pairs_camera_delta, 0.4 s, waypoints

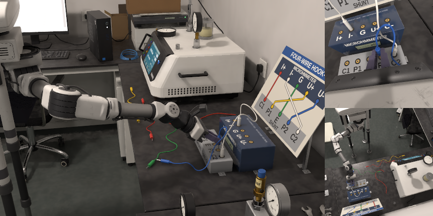R 202 116 1410, 82 45 36, 17 41 -90, 11. Camera 804, -1 -91 -42

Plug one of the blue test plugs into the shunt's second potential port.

position x=+0 y=+10 z=+5 grip=-11
